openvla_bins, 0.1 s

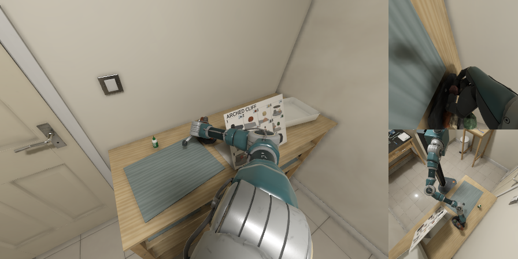R 48 28 943, 51 40 77, -54 -55 64, 10, tips 18 29 107, 18 64 108, 6 45 64, -10 42 58, -22 41 52. Base. Head -57 41. Camera 671, 0 -75 -66

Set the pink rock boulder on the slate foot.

128 130 129 128 128 128 18 128 128 128 128 128 128 128 128 128 128 128 128 128 128 128 128 128 128 128 128
